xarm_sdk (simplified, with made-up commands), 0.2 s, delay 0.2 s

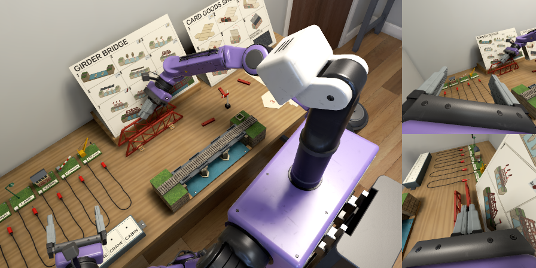R 680 -12 105, 12 82 -56, 99 -14 1, 5. L 428 382 282, 90 -43 -9, -43 -83 -36, 94. Base. Camera -26 335 964, 45 -39 -81, -74 -66 -9
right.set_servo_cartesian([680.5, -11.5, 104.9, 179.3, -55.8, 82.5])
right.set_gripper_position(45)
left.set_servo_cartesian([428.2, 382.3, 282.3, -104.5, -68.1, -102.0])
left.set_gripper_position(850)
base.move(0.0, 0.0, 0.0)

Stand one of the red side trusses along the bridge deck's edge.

right.set_servo_cartesian([622.0, -23.5, 176.0, 179.4, -55.8, 82.5])
right.set_gripper_position(0)
left.set_servo_cartesian([427.8, 382.2, 282.5, -104.4, -68.1, -102.0])
